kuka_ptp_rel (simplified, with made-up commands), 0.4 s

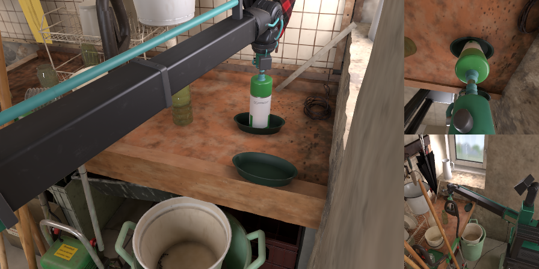R joints -73 92 283 283 3 -88 137, 353 1016 924, -3 9 -100, 90 43 1, 40. Torso joints 577. Camera 529 153 1364, -33 74 -59, 93 36 -6

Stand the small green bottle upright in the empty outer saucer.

PTP_REL {A1 -1.06, A2 1.71, A3 -8.9, A4 -8.9, A5 -0.58, A6 1.06, A7 0.97}
